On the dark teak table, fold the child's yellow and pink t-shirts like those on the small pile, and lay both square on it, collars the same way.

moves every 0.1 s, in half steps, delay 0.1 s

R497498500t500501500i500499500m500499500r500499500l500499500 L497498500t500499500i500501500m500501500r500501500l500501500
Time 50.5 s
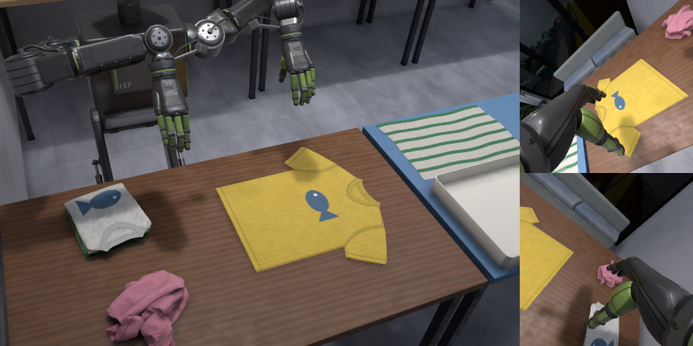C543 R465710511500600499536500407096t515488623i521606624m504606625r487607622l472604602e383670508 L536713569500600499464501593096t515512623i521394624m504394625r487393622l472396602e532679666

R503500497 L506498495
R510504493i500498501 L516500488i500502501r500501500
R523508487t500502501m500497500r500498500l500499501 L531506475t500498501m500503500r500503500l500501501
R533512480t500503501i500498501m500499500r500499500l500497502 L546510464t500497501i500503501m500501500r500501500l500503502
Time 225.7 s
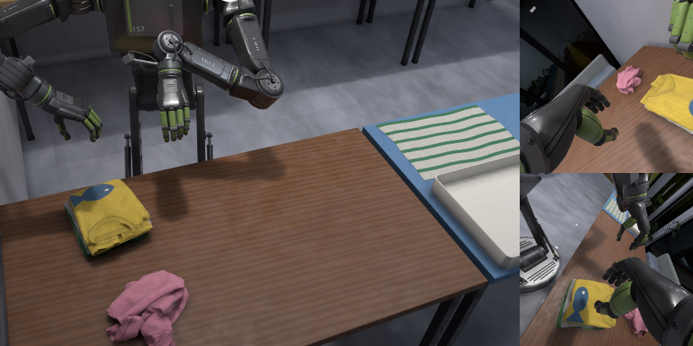C543 R400721518500600500596500527045t515517625i521577626m504577625r487578621l473579609e327681563 L456721526503598479482521596045t515483624i521423625m504423625r488423621l473421609e518713568

B513521488
L510500499500500500500 B521533481
B526541477
B527543476
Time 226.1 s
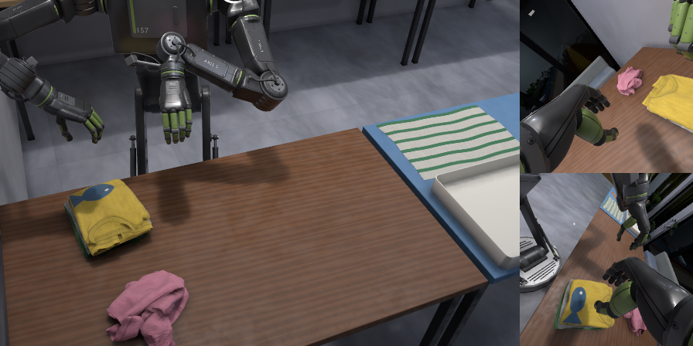C543 R405721515501600500597499523045t515517625i521577626m504577625r487578621l473579609e338681561 L461721520503598479486521597045t515483624i521423625m504423625r488423621l473421609e529713557

B524538478
B517527484
B509514492
hold
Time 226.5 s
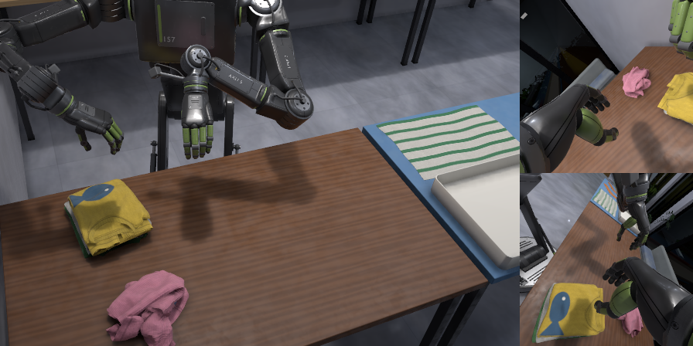C543 R416721507499600500598501517045t515517625i521577626m504577625r487578621l473579609e346681560 L472722510501598479491521597045t515483624i521423625m504423625r488423621l473421609e536713546

hold
hold
L506500497
hold
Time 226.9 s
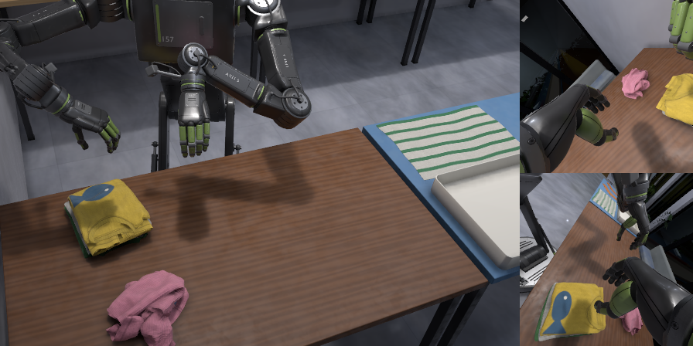C543 R413721509501600500599499517045t515517625i521577626m504577625r487578621l473579609e346681560 L470721511502598479492521597045t515483624i521423625m504423625r488423621l473421609e536713546

hold
hold
hold
hold
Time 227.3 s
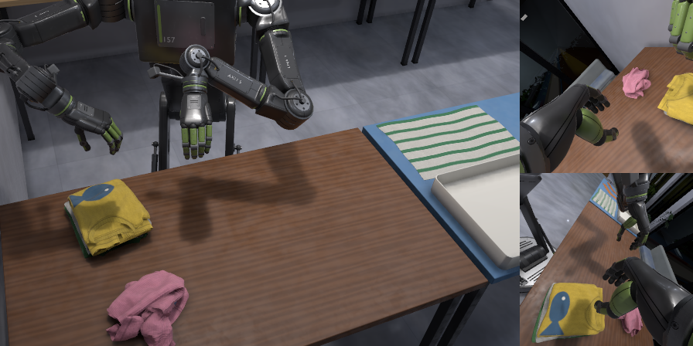C543 R415721508500600500599500517045t515517625i521577626m504577625r487578621l473579609e346681560 L471721510502598479491521597045t515483624i521423625m504423625r488423621l473421609e537713546

hold
R503502500 L503504500
R504514502e503518497 L503516500e500516500
R503530503e501534499 L504530502e500532500
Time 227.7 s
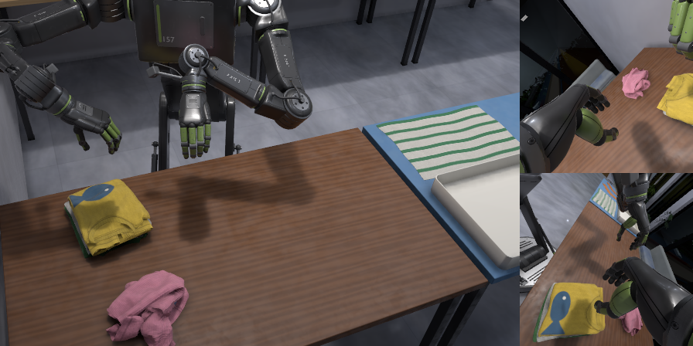C543 R414722508500600500599500517045t515517625i521577626m504577625r487578621l473579609e347682560 L470722510502598479492521597045t515483624i521423625m504423625r488423621l473421609e537713546

R501542504e501544499 L503540503e500544500
R500548503e501546499 L501548504e503548503
R501548501e501546499 L501550501e503548503
R501546501e501546499 L503544500e501544501
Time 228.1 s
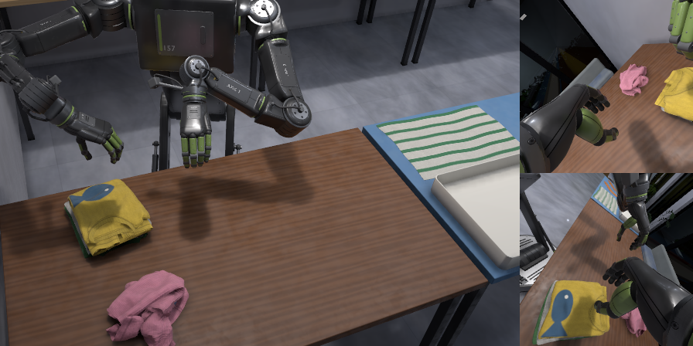C543 R414731508500600500598500517045t515517625i521577626m504577625r487578621l473579609e346690560 L471731510502598479492521597045t515483624i521423625m504423625r488423621l473421609e537722546

R504540502e503542497 L501538501e500540500
R504536502e503540497 L503538503e500540500
R501536501e501540499 L503538503e500540500
R501536501e501540499 L503538503e500540500
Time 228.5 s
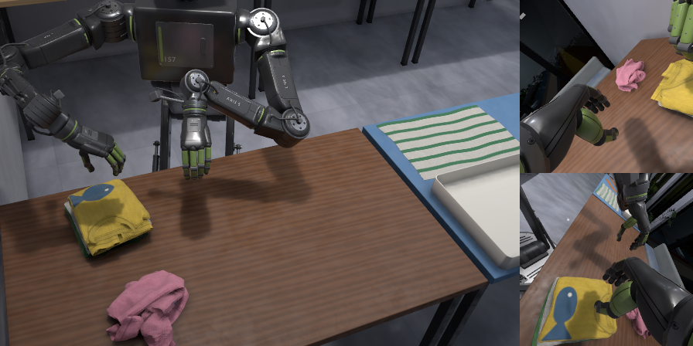C543 R415741508500600500599500517045t515517625i521577626m504577625r487578621l473579609e347700560 L471741510502598479492521597045t515483624i521423625m504423625r488423621l473421609e537731546

R501536501e501540499 L501536501e499540499
R501534501e501540499 L501534501e499538499
R501528501e501536499 L501528501e497534497
R503516503e501526499 L501516501e497524494
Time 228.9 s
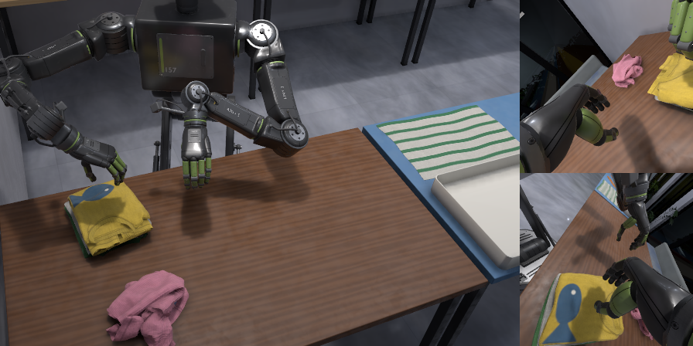C543 R414749508500600500599500517045t515517625i521577626m504577625r487578621l473579609e347708560 L471749510502598479492521597045t515483624i521423625m504423625r488423621l473421609e537740546

hold
hold
R501498501
hold
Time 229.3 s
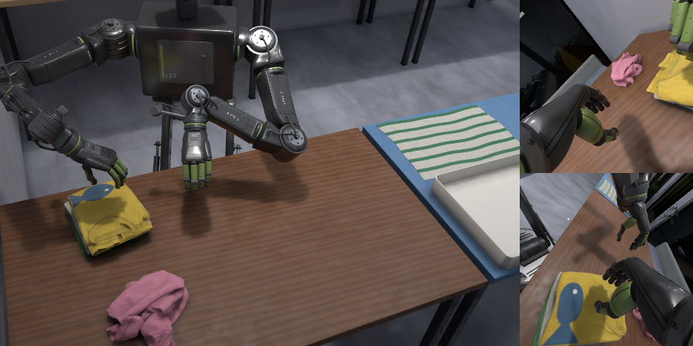C543 R415751508500600500599500517045t515517625i521577626m504577625r487578621l473579609e347712560 L471751510502598479491521597045t515483624i521423625m504423625r488423621l473421609e537743545

hold
L501500489501498501500i500501500
L496500474503498500500r500502500l500502500
L491502457504496499500t500495500i500503500m500501500
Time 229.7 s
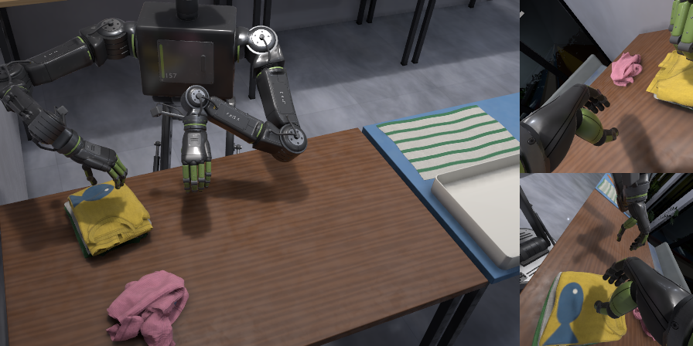C543 R415751508500600500599500517045t515517625i521577626m504577625r487578621l473579609e347712560 L470751509501598479491521597045t515483624i521423625m504423625r488423621l473421609e536743545

L488506443506494500500t500497500m500503500r500503500l500503500
L488510430507492502500t500496500m500502500
L488514427506492503500t500499500i500502500m500503500r500502500l500502500
L488518427506492503500t500496500i500503500m500501500
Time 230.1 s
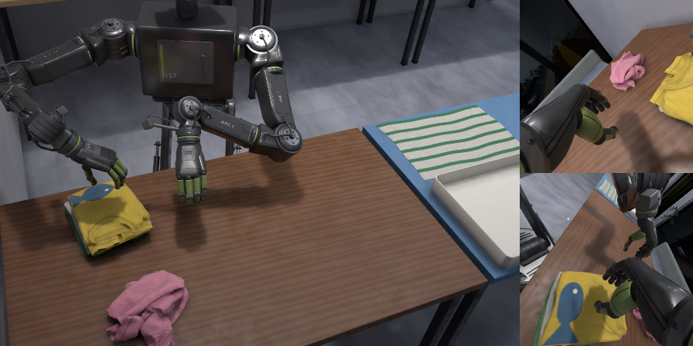C543 R414751508500600500599500517045t515517625i521577626m504577625r487578621l473579609e347712560 L468753497502599484487516598039t515480624i521426625m504425625r488425621l473423609e532741543

L489520426507492502500t500499500i500502500m500502500r500502500l500502500e471482486
L491522427506492500500t500496500i500502500
L493526430504492502500t500501500m501500500
L493532433504492502500t499500500m500501500
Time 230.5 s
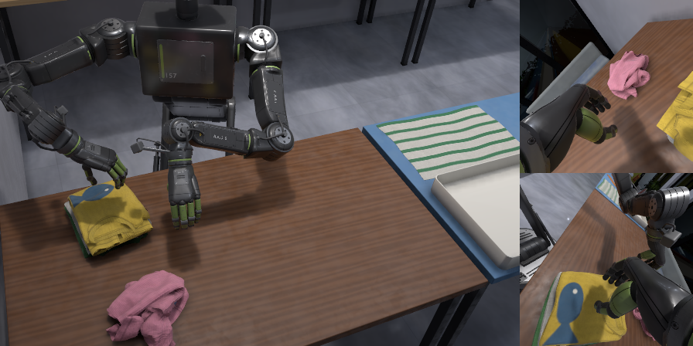C543 R415751508500600500599500517045t515517625i521577626m504577625r487578621l473579609e347711560 L465758481502600490481510598035t515478624i521428625m504427625r488427621l473425609e525738540

L496536436504494502500t499500500r500501500l500501500
L496540442504494502500m500502500
L497538449503494503500
L498530462501496501500
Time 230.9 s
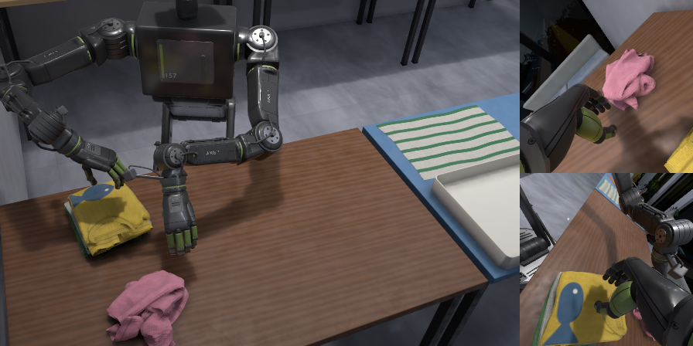C543 R415751508500600500599500517045t515517625i521577626m504577625r487578621l473579609e347712560 L464766467502600495476505597033t515477624i521429625m504428625r488428621l473426609e517736539

L501520475501498501500
L501508489
hold
L501498501
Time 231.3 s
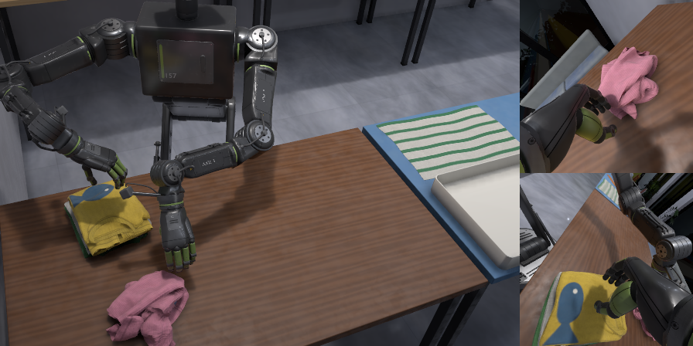C543 R415751508500600500599500517045t515517625i521577626m504577625r487578621l473579609e347712560 L463772460501600497474503596033t515477624i521429625m504429625r488428621l473426609e512735538

hold
L503500503500498500500
L501504501500496500500
L499508499500492500500
L497514497500488500500e482490498
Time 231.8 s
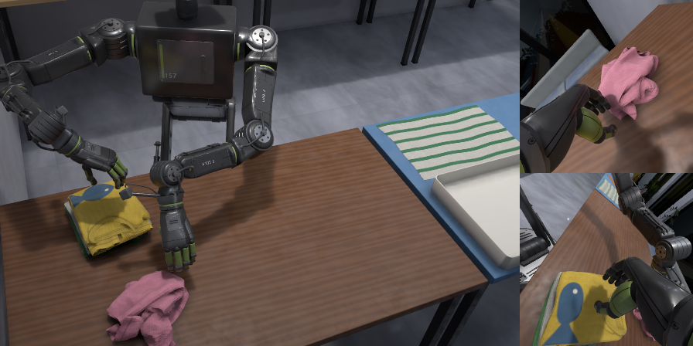C543 R415751508500600500599500517045t515517625i521577626m504577625r487578621l473579609e347712560 L463773460501600497471503596033t515477624i521429625m504429625r488428621l473426609e511735539

L496518496500484500500e476486497
L499522496499484501500e478488496
L499526499497486500500e479492498
L501526499499490499500e486490499
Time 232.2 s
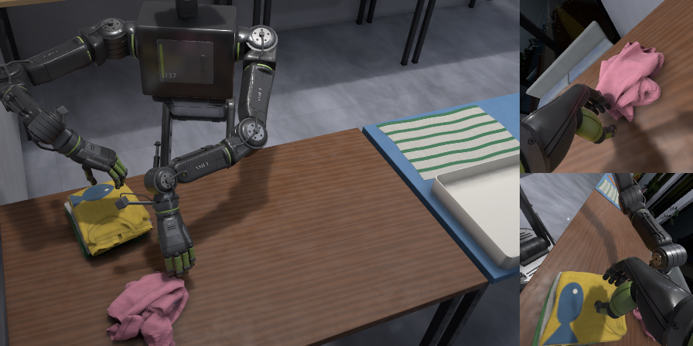C543 R414751508500600500599500517045t515517625i521577626m504577625r487578621l473579609e347711560 L462777459501600497462503593033t515477624i521429625m504429625r488428621l473426609e507733538

L503522500500496500500
L503514500
L501512501e494498500
Le499492499
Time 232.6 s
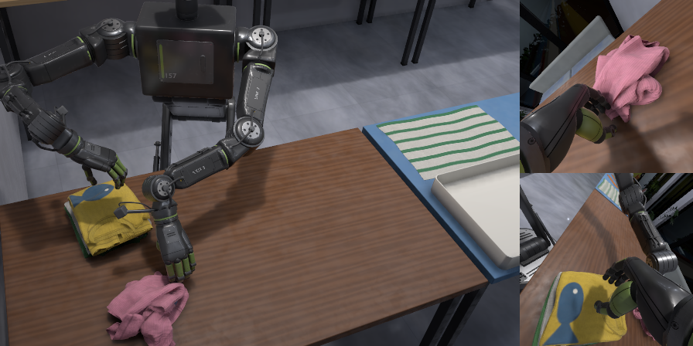C543 R415751508500600500599500517045t515517625i521577626m504577625r487578621l473579609e347712560 L462782458502600497458504591033t515477624i521429625m504429625r488428621l473426609e506732538

hold
hold
hold
L503500503
Li500499500
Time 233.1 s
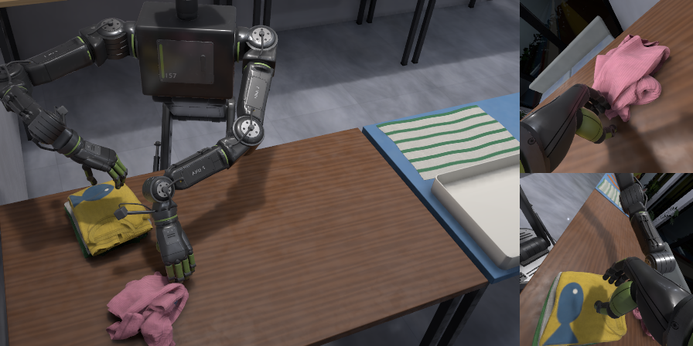C543 R415751508500600500599500517045t515517625i521577626m504577625r487578621l473579609e347712560 L462782458502600496458504591032t515477624i521429625m504429625r488428621l473426609e506731538

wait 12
Li500499501
hold
hold
hold
hold
Li500499500
hold
hold
hold
hold
Li500499500
hold
hold
hold
hold
hold
hold
hold
hold
hold
hold
Li501498500
hold
hold
L503500500t501498500i499500500r500506500l500506500
L501502499497500500500t501494499i499503500m500501500
L501502499496500498500t500495500i500504500m500505500r500504500e499494499
L504502499496500498500t500496500i500504500r500504500l500504500e499492496
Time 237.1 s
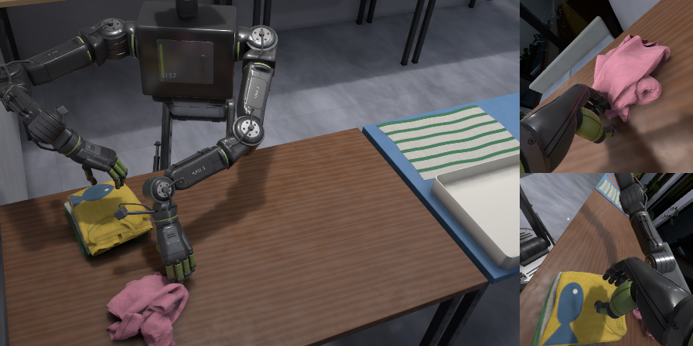C543 R415751508500600500599500517045t515517625i521577626m504577625r487578621l473579609e347712560 L462783458502600495458505591029t515474624i521430625m504430625r488434621l472432609e506731537

L503502497496500498500t500497500i500504500m500505500e497492497
L503504497496500498500t500496500i500504500m500505500r500504500l500505500e497492497
L504504496496500498500t500495500i500504500m500505500r500504500e497494497
L507506496494500497500t501495500i500504500m500505500r500504500l500505500e499496499
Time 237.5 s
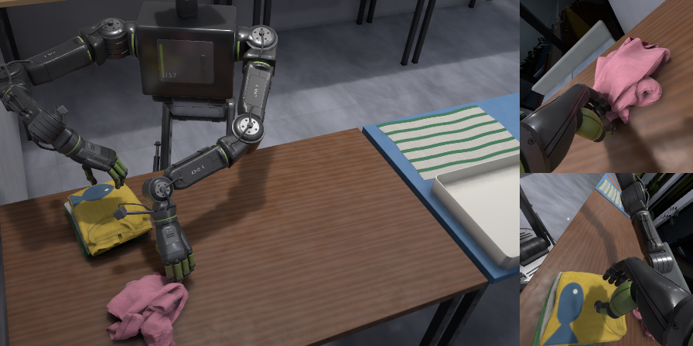C543 R415751508500600500599500517045t515517625i521577626m504577625r487578621l473579609e347712560 L462782457503600492459508591023t514473624i521434625m504435625r488437621l472435609e506729537

L506506497t501494500i500504500m500505500r500504500e497496500
L506506497494500497500t501493500i500504500m500505500r500504500l500505500e497494497
L506506497t501493500i500505500m500505500r500504500l500505500e499498499
L506508497496500498500t501493499i500505500m500505500r500504500l500505500
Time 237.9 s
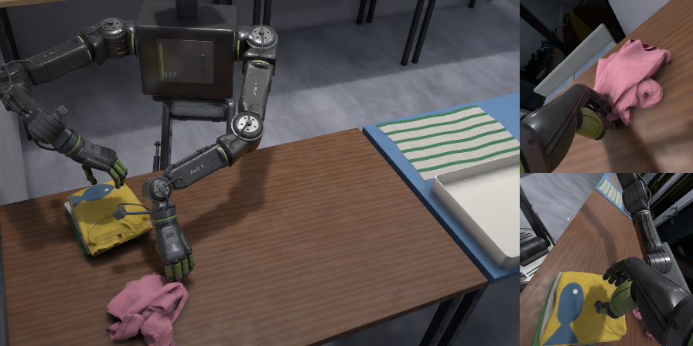C543 R415751508500600500599500517045t515517625i521577626m504577625r487578621l473579609e347712560 L462782456504599489459512590014t514469625i521439625m504442625r488442621l472440609e506728536

Lt501492499i500505500m500505500r500504500l500505500
L504506502499498499500i500505500m500505500r500504500l500505500
Lt500495500i500505500m500505500r500505500l501505500
L504504502499500499500t500495500i500506500m500505500r500505500l501504500
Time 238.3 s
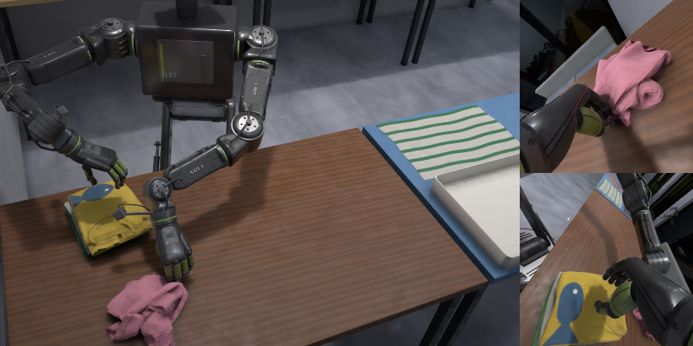C543 R415751508500600500599500517045t515517625i521577626m504577625r487578621l473579609e347712560 L462782456505599488459513590000t515462624i521445626m504448626r488447621l472448609e506728536

Lt500495500i500506499m500505499r500505500
Lt500493499i500507498m500504499
Lt500493499
Lt500493497
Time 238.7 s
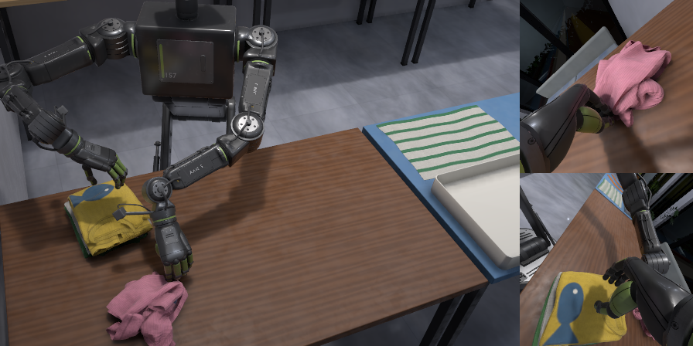C543 R415751508500600500599500517045t515517625i521577626m504577625r487578621l473579609e347712560 L462782456505599487459514590000t515460626i522448626m504452626r488453622l473451609e506728536

Lt501488496i499508498m500503499
Lt501485495i499510497m500504498
Lt501486495
hold
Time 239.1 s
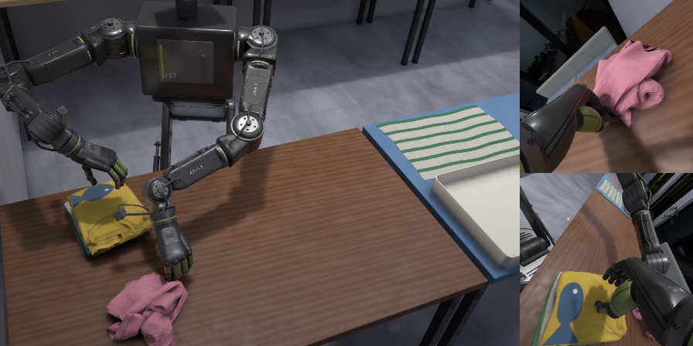C543 R415751508500600500599500517045t515517625i521577626m504577625r487578621l473579609e347712560 L462783456506599487459514590000t515456624i522450626m504454625r488453622l473451609e506728536

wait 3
L505502506503500500500
L504502510506500503500
L504502516508500503500
L505502520510500505500
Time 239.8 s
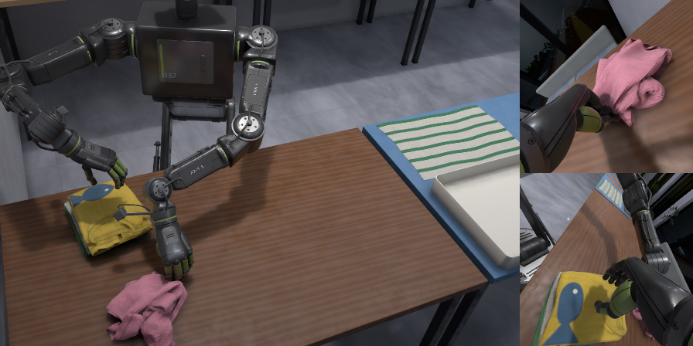C543 R415751508500600500599500517045t515517625i521577626m504577625r487578621l473579609e347712560 L462783457505599490459511590000t514456624i522450626m503453625r488453622l473451609e508728536

L505502523510500505500
L504502526510500505500
L506502527508500503500
L507502529
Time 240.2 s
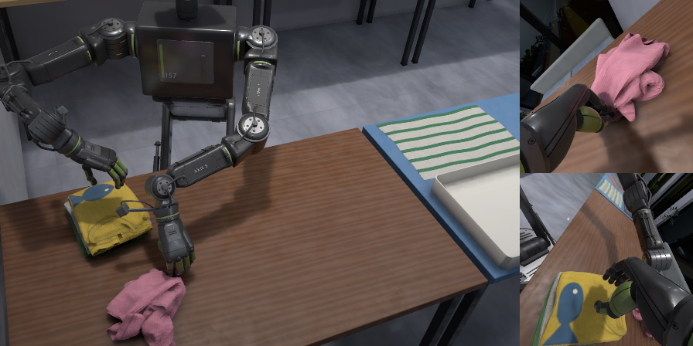C543 R415751508500600500599500517045t515517625i521577626m504577625r487578621l473579609e347712560 L463783462502600496459504591000t514456624i522450626m503453625r488453622l473451609e512728536

L507502526504500502500
L507502523506500503500
L506502519
L506502513503500500500
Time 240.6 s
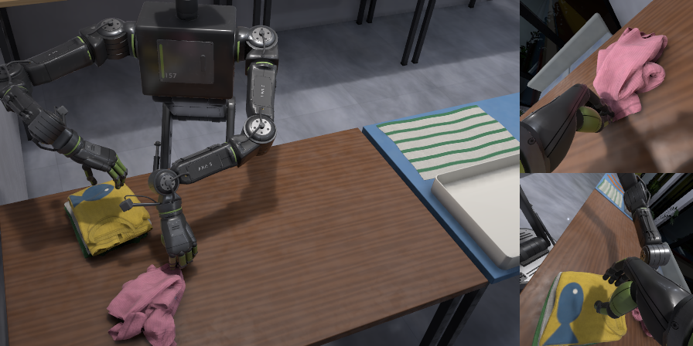C543 R415751508500600500599500517045t515517625i521577626m504577625r487578621l473579609e347712560 L464783466500600499459501591000t514455624i522450626m503453625r488453622l473451609e516730536

L504498507t502494498i499505498m500500499r500498500l499498500
L503492506t501501500i499500500m500495500r500494500l499495500
L503484503t501511501i500490501m500487500r500491500l499485501
L501476501t501507500i499495499m500493500l499494500
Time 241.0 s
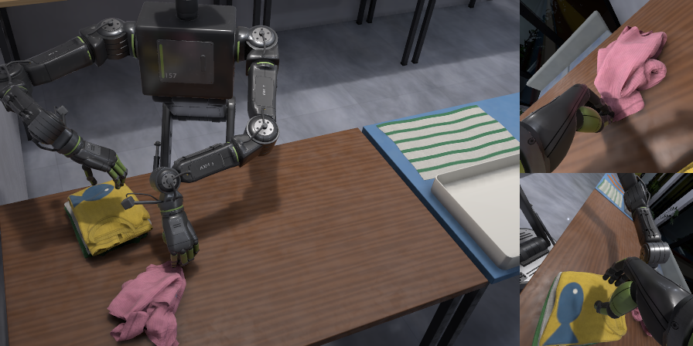C543 R414751508500600500599500517045t515517625i521577626m504577625r487578621l473579609e347712560 L464782467500600500459500591000t514456624i522449626m503451625r488451621l472449609e516730536

L503472500500506500500t501517500i500485499m501486500r500485500l501487500
L504470499500514500500t500504500i499496498m501497500r500495500l501498499
L506472497500518500500t500513500i500485499m501487500r500490500l501489500
L504474496500516500500t500504500i500495500m500495500r500495500l501494500
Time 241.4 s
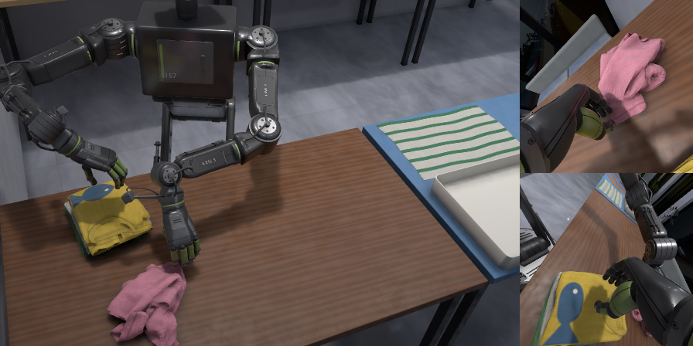C543 R414751508500600500599500517045t515517625i521577626m504577625r487578621l473579609e347712560 L465776467500600500465500594016t515469624i521438625m504438625r488438621l472436609e520727536

L506480497500512500500t500514500i500486500m500486500r500489500l500488500
L506486497500508500500r500488500l500489500
Lr500491500
L503496500499502501500
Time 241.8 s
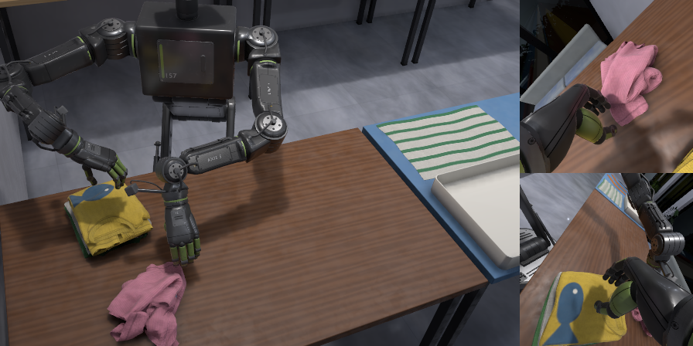C543 R415751508500600500599500517045t515517625i521577626m504577625r487578621l473579609e347712560 L465773466501600500472500596039t515480624i521426625m504426625r488427622l472425610e521726535

hold
L501498501
hold
L500498503500506500500
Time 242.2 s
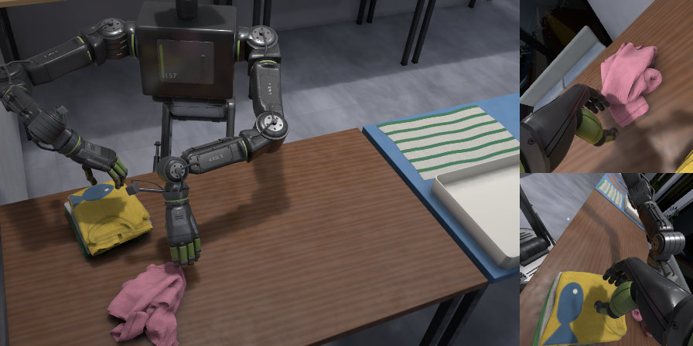C543 R415751508500600500599500517045t515517625i521577626m504577625r487578621l473579609e347712560 L465773466500600500473500596045t515483624i521423625m504423625r488423622l472421610e522726535

L499498501500512500500
L499498501500520500500
L496498501500526500500e517494501
L494498503501532501500
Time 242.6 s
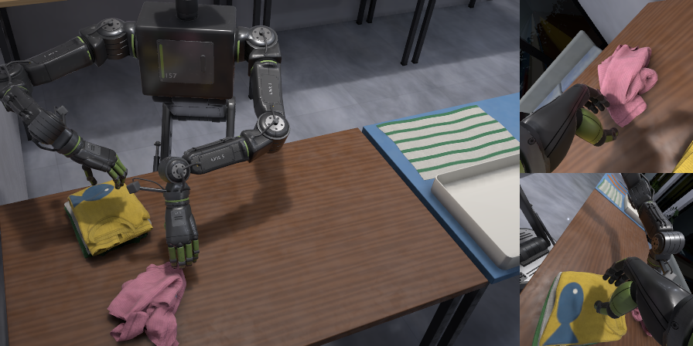C543 R414751508500600500599500517045t515517625i521577626m504577625r487578621l473579609e347712560 L465773466500600500482500598045t515483624i521423625m504423625r488423622l472421610e523726536

L496496501500536500500
L496498501500536500500
L496498501500536500500
L494498500500536503500
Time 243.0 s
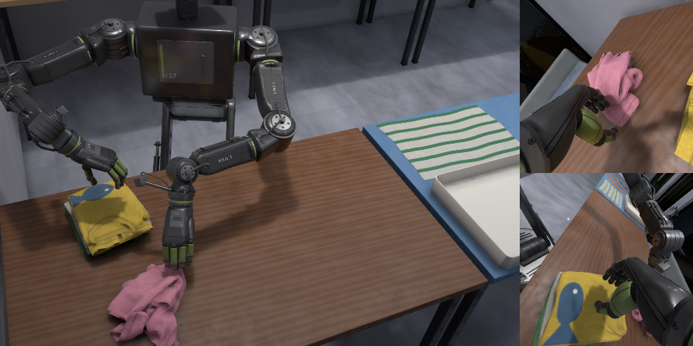C543 R415751508500600500599500517045t515517625i521577626m504577625r487578621l473579609e347712560 L463773466501600500508500600045t515483624i521423625m504423625r488423622l472421610e528725536

L493496501500536503500
L496498501500536500500
L496498501500536500500
L496498501499536501500
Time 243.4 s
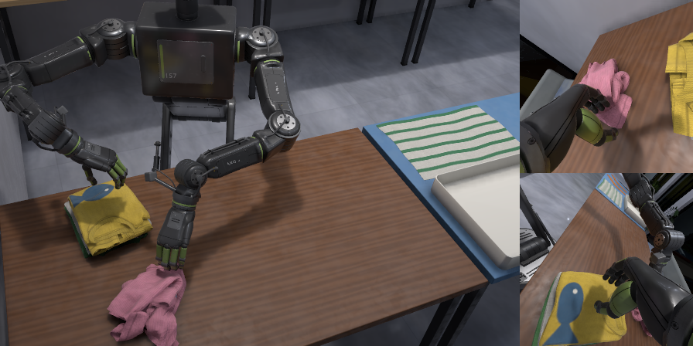C543 R415751508500600500599500517045t515517625i521577626m504577625r487578621l473579609e346712560 L461773465500600500538500593045t515483624i521423625m504423625r488423622l472421610e531725536

L496498501499536501500e501494499
L496496501500536500500
L497496500500536500500
L496500501500536500500
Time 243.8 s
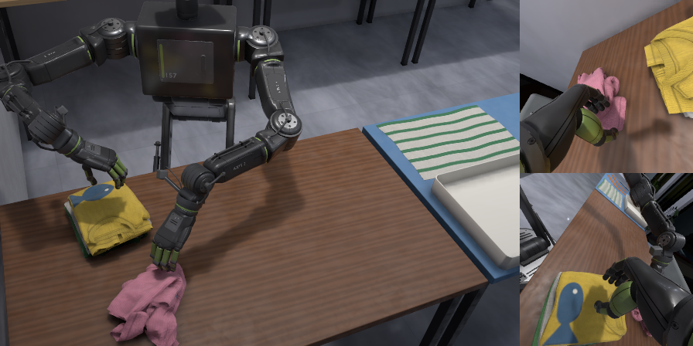C543 R415751508500600500599500517045t515517625i521577626m504577625r487578621l473579609e346711560 L460773465500600500562500579045t515483624i521423625m504423625r488423622l472421610e530724536

L496500501499536501500
L497500503499536501500
L499504501499536501500
L499506501499536501500
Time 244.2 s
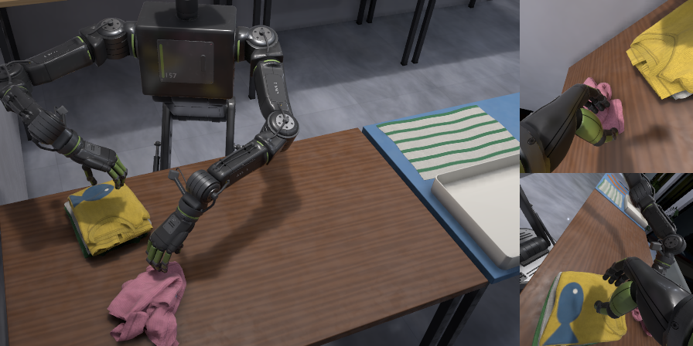C543 R414751508500600500599500517045t515517625i521577626m504577625r487578621l473579609e346711560 L459773465500600500578501562045t515483624i521423625m504423625r488423622l472421610e528725536

L497508500500536500500
L497508500500534500500
L499508501499530501500
L501506501499522501500
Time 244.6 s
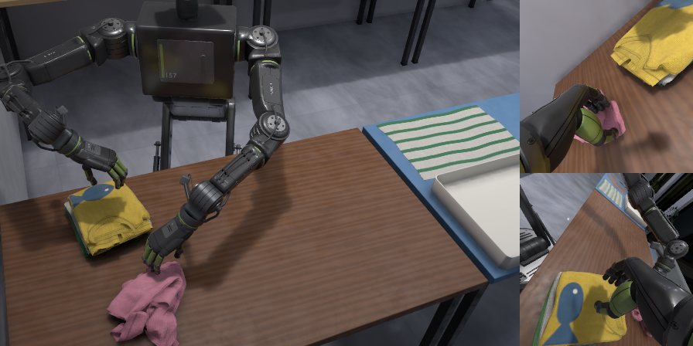C543 R414751508500600500599500517045t515517625i521577626m504577625r487578621l473579609e346711560 L458776465499600500593501537045t515483624i521423625m504423625r488423622l472421610e520725535

L501502501500516500500
L500498503500508500500
hold
L503498503
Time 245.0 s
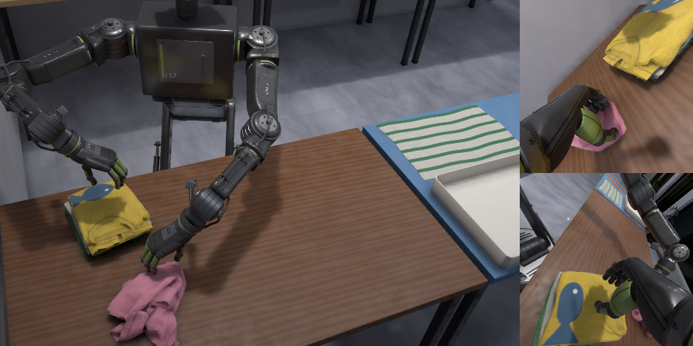C543 R414751508500600500599500517045t515517625i521577626m504577625r487578621l473579609e346711560 L458777465498600500596502527045t515483624i521423625m504423625r488423622l472421610e516725535

hold
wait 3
L504496504
hold
L503498503
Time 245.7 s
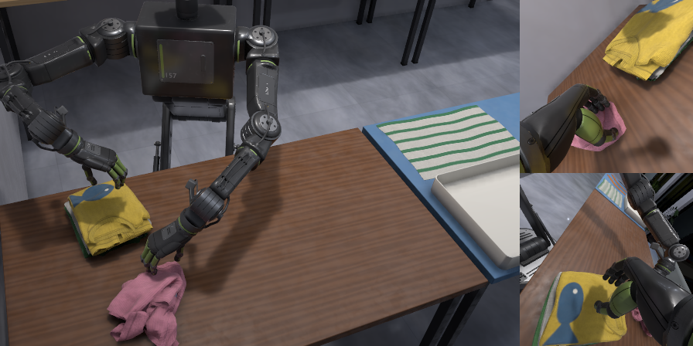C543 R414751508500600500599500517045t515517625i521577626m504577625r487578621l473579609e346711560 L458777465498600500596502527045t515483624i521423625m504423625r488423622l472421610e517725535

hold
hold
hold
hold
L503506503
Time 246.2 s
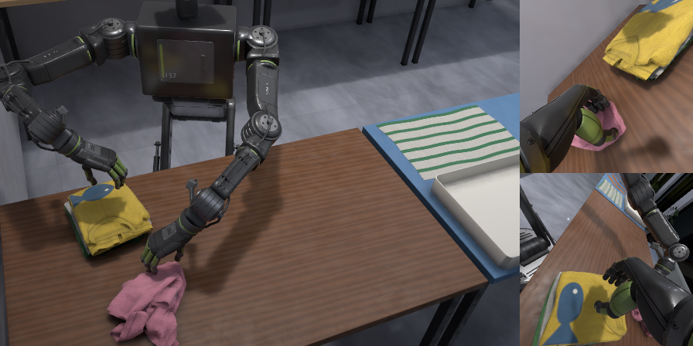C543 R415751508500600500599500517045t515517625i521577626m504577625r487578621l473579609e346711560 L458777465498600500596502527045t515483624i521423625m504423625r488423622l472421610e517725535

L503514503
L501518504
L500518503
L501518501
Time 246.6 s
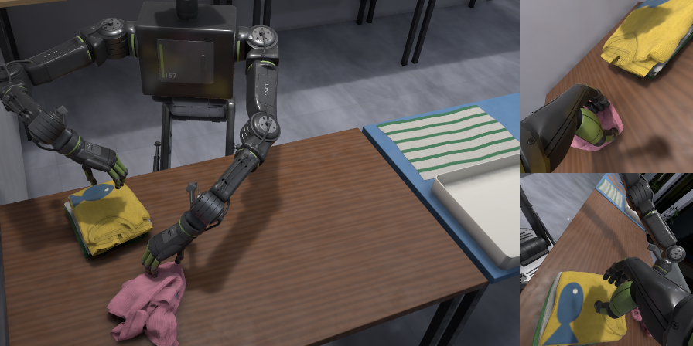C543 R415751508500600500599500517045t515517625i521577626m504577625r487578621l473579609e346711560 L458780465498600500596502527045t515483624i521423625m504423625r488423622l472421610e516726535

L503516503
L504510504
hold
Lm500499500r500499501
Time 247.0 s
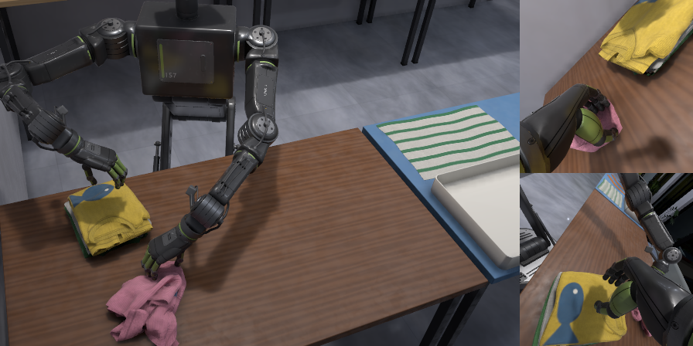C543 R414751508500600500599500517045t515517625i521577626m504577625r487578621l473579609e346711560 L458782465498600499596502527045t515483624i521423625m504424625r488423621l472421610e514727536

hold
hold
hold
hold
Lr499499500
hold
hold
Lm499499501r500499501
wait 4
Lm500499500
Lm501500500r500503500l500504500
Lt500495500i500502500m501501500r500506500l500506500
Lt501491499i500505500m500503500
